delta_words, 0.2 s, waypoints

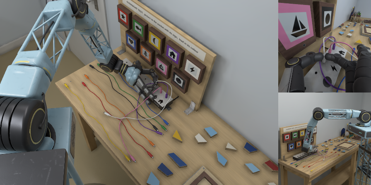R 93 1080 867, 91 30 -29, -31 1 -95, 2, tips 0 -15 158, 30 107 170, 0 10 160, -30 107 170. Base. Camera 1156, 0 80 60, 100 0 0

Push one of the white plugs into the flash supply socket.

R down 4 close 2t500520487i500496502m500470477r500498501 B500500500
